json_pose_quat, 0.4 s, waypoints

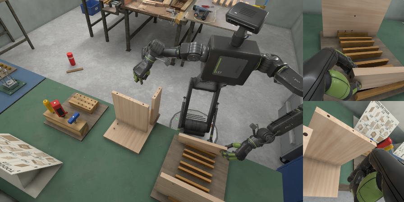R 300 -501 1083, -5 -7 -100, 82 -58 0, 0, tips 21 44 80, 17 47 124, 6 44 75, -10 40 66, -22 39 60. L 535 19 910, -16 -72 -68, -98 22 -1, 11, tips 15 -33 124, 23 -59 126, 6 -59 125, -10 -42 57, -22 -41 52. Base. Camera 994 -345 1778, -63 -8 -77, -19 98 6
{"right": {"position": [0.300, -0.501, 1.083], "rotation": [0.021, 0.887, 0.459, -0.039], "gripper": 0.000, "thumb": [0.021, 0.044, 0.080], "index": [0.017, 0.047, 0.124], "middle": [0.006, 0.044, 0.075], "ring": [-0.010, 0.040, 0.066], "little": [-0.022, 0.039, 0.060]}, "left": {"position": [0.535, 0.019, 0.910], "rotation": [0.313, 0.570, -0.716, 0.254], "gripper": 0.011, "thumb": [0.015, -0.033, 0.124], "index": [0.023, -0.059, 0.126], "middle": [0.006, -0.059, 0.125], "ring": [-0.010, -0.042, 0.057], "little": [-0.022, -0.041, 0.052]}, "base": [0.000, 0.000, 0.000]}

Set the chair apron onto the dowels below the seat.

{"right": {"position": [0.299, -0.501, 1.083], "rotation": [0.023, 0.886, 0.461, -0.038], "thumb": [0.022, 0.044, 0.080], "index": [0.017, 0.048, 0.125]}, "left": {"position": [0.527, -0.022, 0.981], "rotation": [0.198, 0.600, -0.759, 0.161], "gripper": 0.000, "thumb": [0.022, -0.081, 0.093], "index": [0.018, -0.030, 0.111], "middle": [0.005, -0.036, 0.111], "ring": [-0.010, -0.042, 0.056], "little": [-0.021, -0.041, 0.052]}}
